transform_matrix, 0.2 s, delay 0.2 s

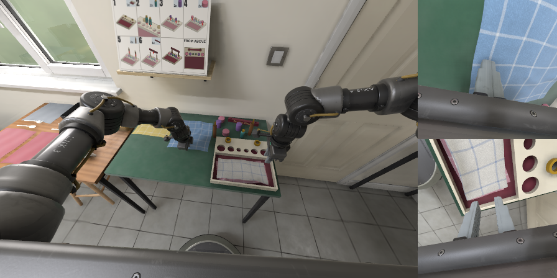R 480 -235 937, 10 -1 -99, 99 -10 10, 24. L 646 156 796, 35 -3 -93, 93 -10 36, 0. Base. Head 3 49. Camera 128 4 1446, 66 3 -75, 5 -100 0
right matrix: 0.102 0.990 0.100 0.480 0.995 -0.102 -0.010 -0.235 0.000 0.101 -0.995 0.937; gripper: 0.024
left matrix: 0.103 0.929 0.354 0.646 0.995 -0.097 -0.032 0.156 0.004 0.356 -0.935 0.796; gripper: 0.000
base: 0.000 0.000 0.000
head: 0.050 0.849

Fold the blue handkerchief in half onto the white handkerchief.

right matrix: 0.102 0.990 0.100 0.480 0.995 -0.102 -0.011 -0.234 0.000 0.101 -0.995 0.937
left matrix: 0.104 0.934 0.343 0.596 0.995 -0.099 -0.032 0.162 0.004 0.344 -0.939 0.793
